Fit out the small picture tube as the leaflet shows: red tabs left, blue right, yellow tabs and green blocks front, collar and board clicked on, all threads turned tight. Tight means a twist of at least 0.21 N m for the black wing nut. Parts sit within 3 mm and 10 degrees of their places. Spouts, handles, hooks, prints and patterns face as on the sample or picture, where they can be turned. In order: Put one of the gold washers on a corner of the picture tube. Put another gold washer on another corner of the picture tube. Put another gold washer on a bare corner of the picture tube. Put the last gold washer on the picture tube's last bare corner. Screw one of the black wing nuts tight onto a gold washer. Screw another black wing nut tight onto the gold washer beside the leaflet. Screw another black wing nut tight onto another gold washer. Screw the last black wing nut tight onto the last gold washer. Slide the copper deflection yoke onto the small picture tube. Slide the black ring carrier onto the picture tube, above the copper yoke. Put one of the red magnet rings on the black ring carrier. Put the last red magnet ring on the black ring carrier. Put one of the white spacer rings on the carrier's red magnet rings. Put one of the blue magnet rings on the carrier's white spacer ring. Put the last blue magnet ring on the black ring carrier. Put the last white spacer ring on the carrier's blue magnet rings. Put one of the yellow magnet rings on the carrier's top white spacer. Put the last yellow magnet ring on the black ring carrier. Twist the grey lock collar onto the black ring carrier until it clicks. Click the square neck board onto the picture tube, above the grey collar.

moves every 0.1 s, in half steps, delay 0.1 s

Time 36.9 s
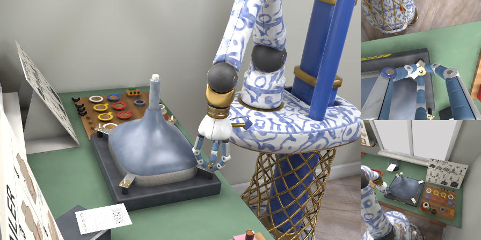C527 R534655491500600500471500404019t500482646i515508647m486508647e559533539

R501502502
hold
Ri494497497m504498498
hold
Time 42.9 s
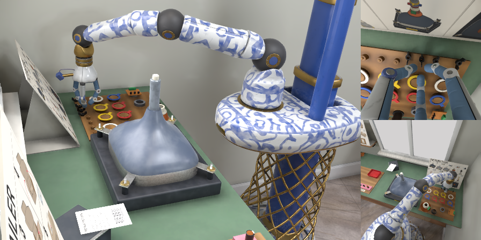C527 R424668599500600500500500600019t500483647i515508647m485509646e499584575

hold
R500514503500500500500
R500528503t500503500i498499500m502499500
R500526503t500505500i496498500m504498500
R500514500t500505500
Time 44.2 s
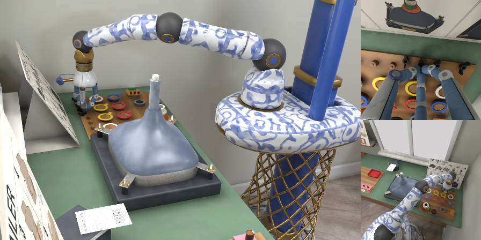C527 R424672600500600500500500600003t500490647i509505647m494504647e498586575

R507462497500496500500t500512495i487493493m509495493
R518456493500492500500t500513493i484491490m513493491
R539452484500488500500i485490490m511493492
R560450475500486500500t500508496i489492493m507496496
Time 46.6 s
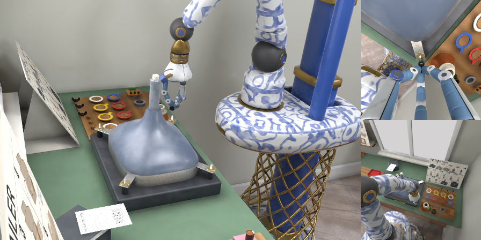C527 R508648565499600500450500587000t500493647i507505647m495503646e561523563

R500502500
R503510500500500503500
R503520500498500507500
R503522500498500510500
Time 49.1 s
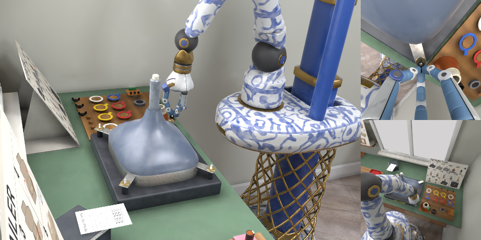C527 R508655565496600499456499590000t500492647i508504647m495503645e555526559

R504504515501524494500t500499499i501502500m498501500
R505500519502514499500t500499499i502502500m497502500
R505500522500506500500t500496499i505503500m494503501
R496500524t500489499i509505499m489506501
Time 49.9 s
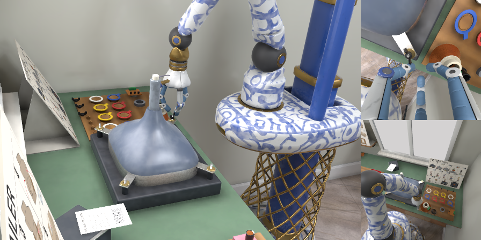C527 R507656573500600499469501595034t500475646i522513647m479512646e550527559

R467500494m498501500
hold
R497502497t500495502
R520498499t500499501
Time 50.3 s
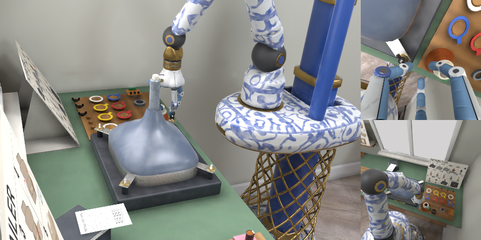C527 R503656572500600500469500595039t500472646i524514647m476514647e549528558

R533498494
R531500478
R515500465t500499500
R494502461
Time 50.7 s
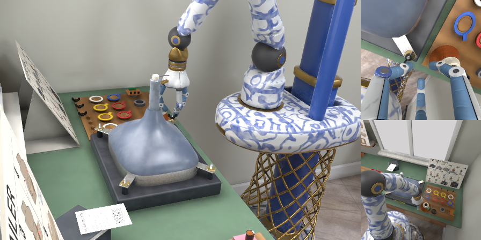C527 R508656569500600500469500595039t500473646i524514647m476514647e553527558

R476502468t500498500
R465500485t500497501
R460500504
R468500524
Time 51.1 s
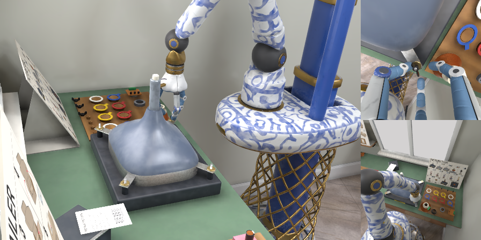C527 R503656564500600500469500595040t500471647i524514647m476514647e549529555

R482500538
R504500540t500502499
R524500532t500504499
R537500517t500505499
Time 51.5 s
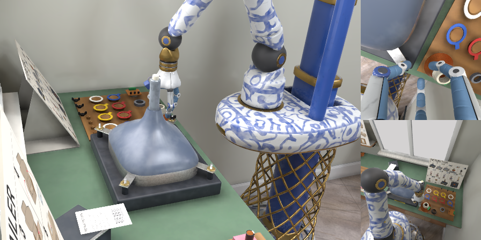C527 R501656571500600499469500595042t500468648i524514647m476514647e548529558

R540500499t500505499
R532500476
R517500461
R496502460
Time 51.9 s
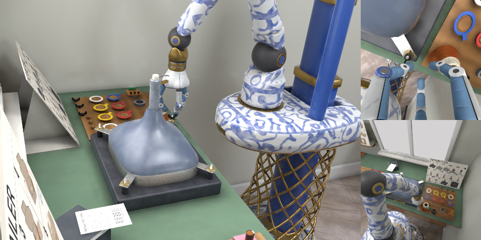C527 R508656570500600500469500595037t500476646i524514647m476514647e552527558

R478502466t500497501
R465500485t500496501e483514475
R457500504
R465500523t500498500
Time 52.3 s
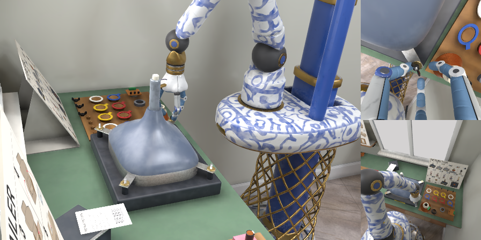C527 R503656564500600500469500595040t500472647i524514647m476514647e549529554

R480500536
R503500539t500502499
R522500534t500504499
R535500518t500505499
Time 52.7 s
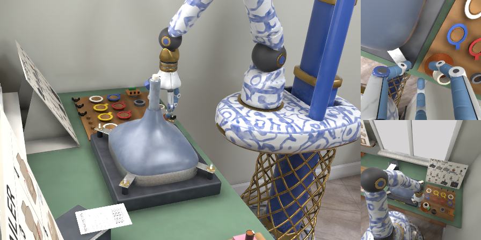C527 R501656571500600499469500595042t500469647i524514647m476514647e548529557

R540500499t500505499
R532500476
R520500464
R497500461t500498501
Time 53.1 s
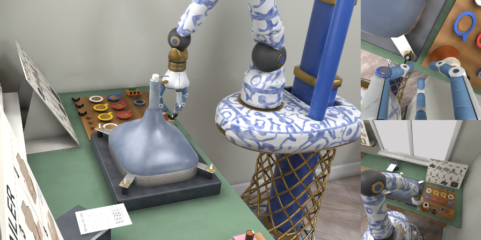C527 R508657570500600500469500595037t500476645i524514647m476514647e552527557

R478500466t500497501
R463502483t500496501
R457502504t500496501
R465500523
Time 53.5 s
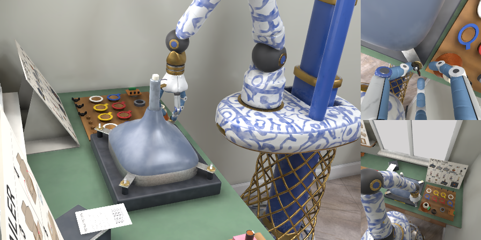C527 R503657564500600500469500595039t500472647i524514647m476514647e549529554

R480500536
R501500540t500502500
R520500535t500504499
R535500518t500505499
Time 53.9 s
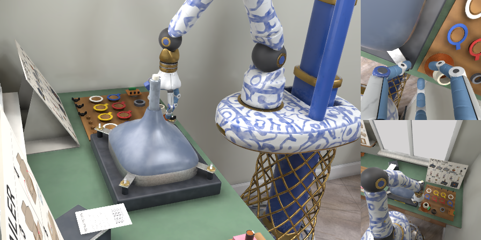C527 R501657571500600499469501595042t500468648i524514647m476514647e547529557

R540500499t500505499
R534500475
R518500462
R497502461
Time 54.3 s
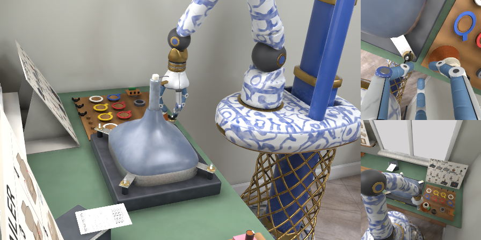C527 R508657570500600500469500595037t500476646i524514647m476514647e552527558

R479502471t500497501
R466500486t500496501
R458500503
R466500522
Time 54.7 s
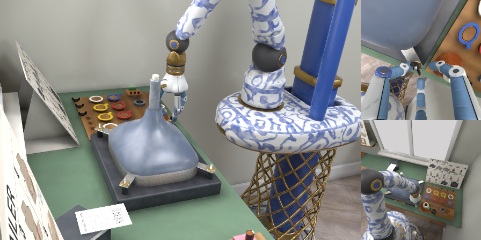C527 R504657565500600500469500595040t500471647i524514647m476514647e549529554

R480500532t500501499
R490500523t500503499
Rt500505498
Rt500505498
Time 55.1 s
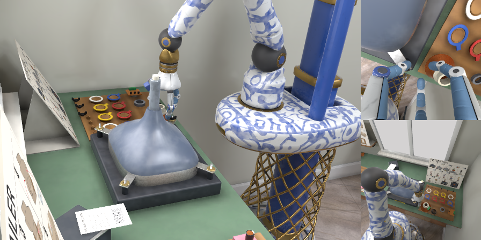C527 R500657569500600499469500595042t500469647i524514647m476514647e546530556

Rt500505498
Rt500505499
Rt500505499
R504498505
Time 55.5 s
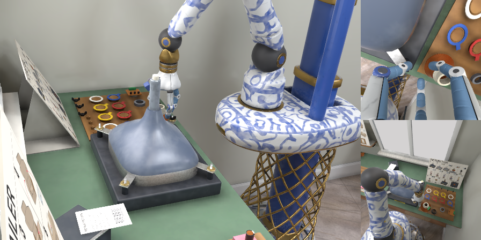C527 R500657569500600500469500595040t500472646i524514647m476514647e546530556

R516498513
R525500516
R533500506
R534500501
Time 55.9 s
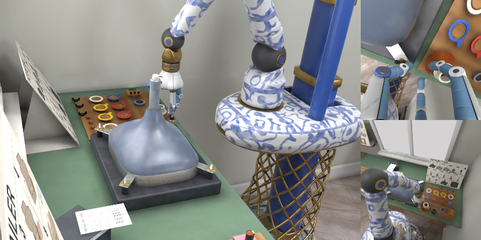C527 R503657571499600500469500595039t500473646i524514647m476514647e549528558

R526500500t500501500
Rt500495502
Rt500492503
Rt500490504
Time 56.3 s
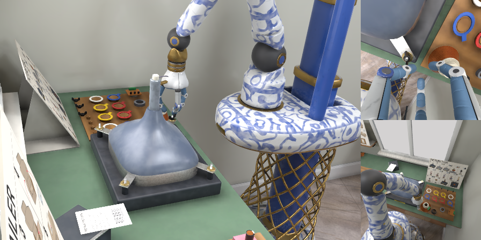C527 R506657571499600499470500595033t500481643i524514647m476514647e550528559

Rt500488504
R502502499t500486504
R500500500t500485504
R502492499t500484504
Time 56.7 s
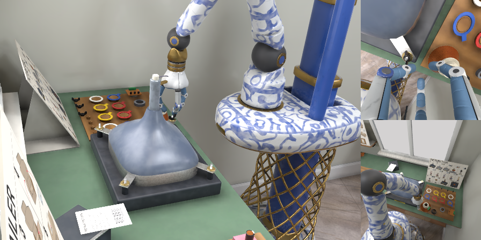C527 R506657572500600499470501595035t500478645i524514647m476514647e550528559

R502484496t500484504
R503480495t500485504
R502484493502496499500
R500490490502490499500
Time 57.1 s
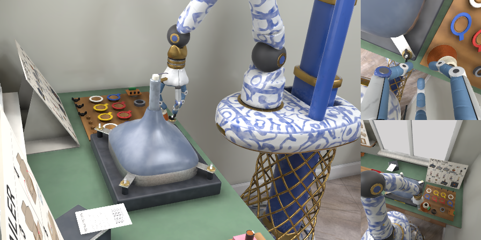C527 R506653572500600500469500595040t500471647i524514647m476514647e553526560

R497494487500480500500
R499496486500472500500
R498496488500470500500t500503499
R498494488500468500500t500509498
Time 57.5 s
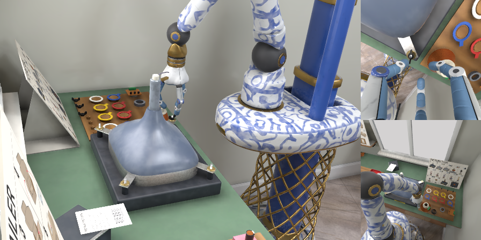C527 R506652570500600500454500589047t500462649i524514647m476514647e555526560

R497494490500468500500t500510498
R497496490499468498500
R497496490499468498500t500503499
R498494488500468500500
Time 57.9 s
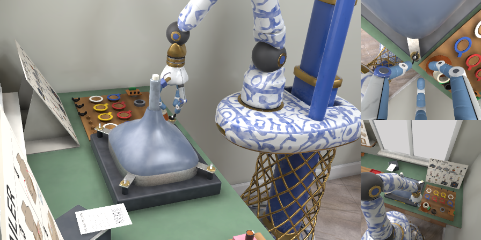C527 R505651568500600500435500576040t500472647i524514647m476514647e555525561

R498494488500470500500
R497496490500474500500
R497496493500482500500
R499498496
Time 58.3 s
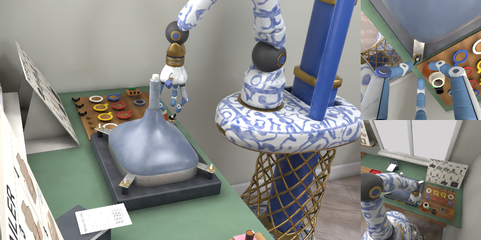C527 R505650565500600500420500560039t500472647i524514647m476514647e556525562

R502500499500498500500
R500500500
hold
R496500495
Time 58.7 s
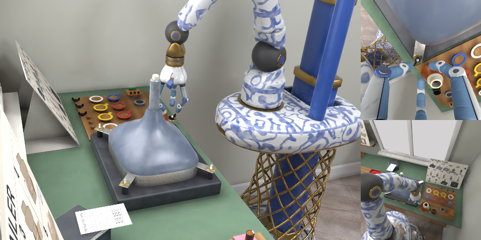C527 R504650565500600500419500559039t500472647i524514647m476514647e556525562

R490504485
R486510480
R492518486
R497524497
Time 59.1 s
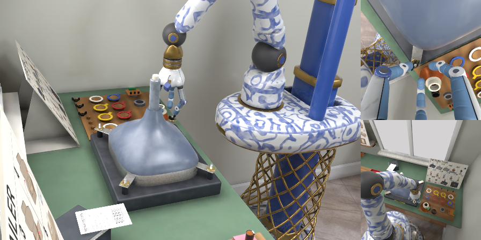C527 R502652562500600501419500559039t500472647i524514647m476514647e553527559

R500526500
R497524500
R485512497
R477504498
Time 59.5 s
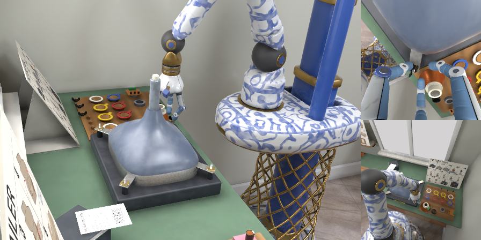C527 R501657562500600500419500559039t500472647i524514647m476514647e548529557

R476500509500504500500
R479500519500506500500
R482500522498506501500
R486500524498506501500t500507498
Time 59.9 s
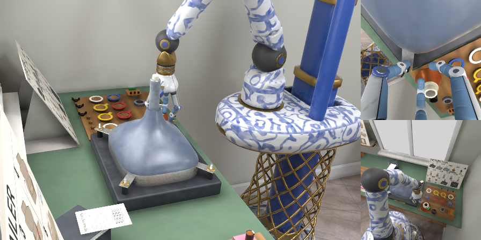C527 R497656564500600500421500561046t500463648i524514647m476514647e545530557

R489500524501508502500t500512497
R492502522501506502500t500516497
R494502518t500521496
Rt500524495
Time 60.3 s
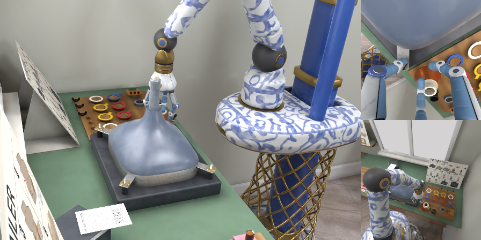C527 R496656565500600499424501565049t500458649i524514647m476514647e545530558

Rt500527494
Rt500529492
Rt500531491
Rt500532490
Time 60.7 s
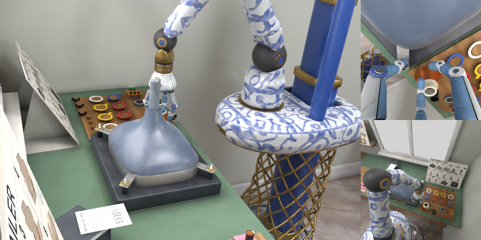C527 R496656565501600499424501565047t500461649i524514647m476514647e545530558

R494502518t500533489
R493500523t500534488
R491500528t500535487
R491502528t500536486
